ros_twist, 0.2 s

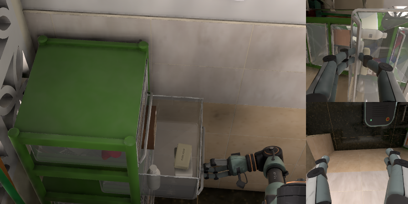R 314 -327 409, 0 0 -100, 0 100 0, 126, tips 0 -75 146, 12 74 147, -12 74 147. L 423 414 21, -15 97 -20, -3 19 98, 2, tips 0 10 144, 12 -10 147, -12 -9 146. Camera -358 495 1476, 58 6 -81, 9 -100 -1

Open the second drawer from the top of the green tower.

right_twist: {linear: {x: 0.000, y: 0.000, z: 0.000}, angular: {x: 0.00, y: 0.00, z: 0.00}}
right_gripper: {position: 0.126}
right_thumb: {thumb_x: 0.000, thumb_y: 0.000, thumb_z: 0.000}
right_index: {index_x: 0.000, index_y: 0.000, index_z: 0.000}
right_middle: {middle_x: 0.000, middle_y: 0.000, middle_z: 0.000}
left_twist: {linear: {x: -0.002, y: -0.129, z: 0.002}, angular: {x: -0.02, y: 0.01, z: 0.17}}
left_gripper: {position: 0.000}
left_thumb: {thumb_x: 0.000, thumb_y: 0.007, thumb_z: 0.008}
left_index: {index_x: 0.000, index_y: 0.003, index_z: -0.006}
left_middle: {middle_x: 0.000, middle_y: 0.000, middle_z: 0.000}
